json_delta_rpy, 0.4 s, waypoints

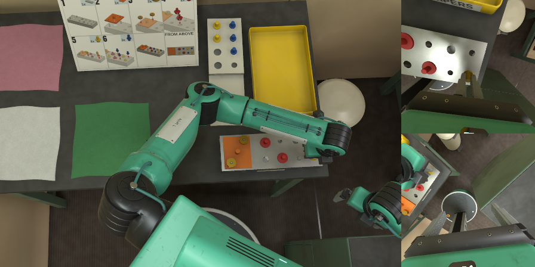R 397 -216 1094, 0 0 -100, 0 -100 0, 110. L 522 -67 919, -1 0 -100, 62 -78 0, 12. Base. Camera 88 72 2221, 21 15 -97, 57 -82 0

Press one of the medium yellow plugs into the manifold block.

{"right": {"position": {"x": 0.8, "y": -0.3, "z": -0.3}}, "left": {"position": {"x": -0.1, "y": 0.8, "z": -11.5}, "rotation": {"roll": 0.2, "pitch": 0.2, "yaw": 0.1}, "grip": 0.00}, "base": {"forward": 0.1, "left": 0.1, "turn_left": 0.0}}
